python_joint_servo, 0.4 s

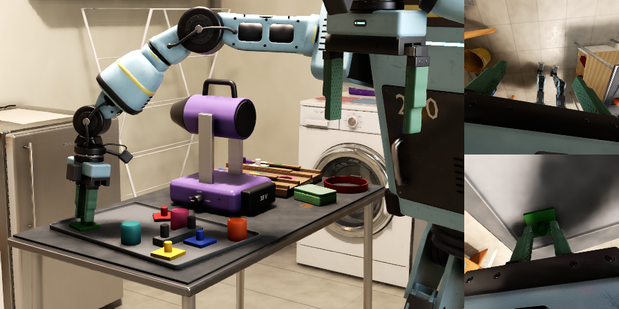R joints -61 135 -3 54 -1 40 134, 481 -639 34, 13 0 -99, -4 100 0, 30. L joints 109 33 -67 83 -90 115 -130, 526 215 360, 0 0 -100, 0 -100 0, 110. Torso joints 483. Base. Camera 1165 781 483, -60 -78 -20, -79 61 0
right.servo_j([-1.072, 2.363, -0.052, 0.941, -0.022, 0.703, 2.335])
right.gripper.move(0.030)
left.servo_j([1.903, 0.578, -1.174, 1.447, -1.575, 2.002, -2.262])
left.gripper.move(0.110)
torso.move(0.483)
base.move(0.000, 0.000, 0.000)

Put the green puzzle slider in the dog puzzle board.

right.servo_j([-1.076, 2.362, -0.049, 0.938, -0.021, 0.702, 2.335])
right.gripper.move(0.009)
